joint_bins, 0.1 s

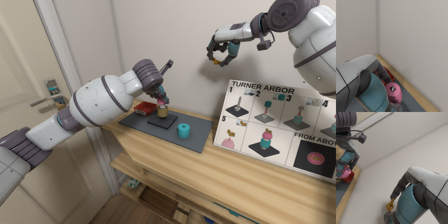R joints 116 39 -46 98 70 -63 -17, 885 -98 346, 60 9 -79, 38 84 39, 20, tips 22 30 153, 23 85 154, 9 56 78. L joints 104 39 -54 109 32 -95 112, 877 145 148, 45 -38 -81, -63 -77 1, 31, tips 22 -21 153, 22 -91 155, 9 -54 87. Torso joints 279. Base. Head 9 30. Camera 267 14 432, 85 14 -50, 16 -99 0

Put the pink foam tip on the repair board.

128 128 128 128 128 128 128 11 128 128 128 128 128 128 128 128 128 132 127 129 127 131 125 126 35 128 128 128 128 128 128 128 128 127 128 128 128 128 128 128
